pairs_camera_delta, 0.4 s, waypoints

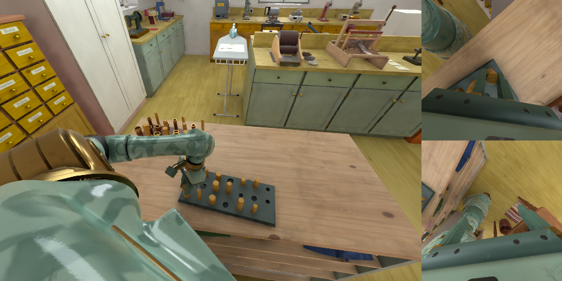R 444 257 87, -1 71 70, 70 50 -51, 110. L -92 172 602, -28 78 56, -50 -61 61, 23. Base. Camera 614, 0 -72 -70

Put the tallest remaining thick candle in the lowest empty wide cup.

R: position x=+0 y=+0 z=+0 | L: position x=+0 y=-7 z=-8 rotation rx=+0.1 ry=+0.0 rz=+0.0 grip=-23 | base forward=+0 left=+0 turn_left=+0.0
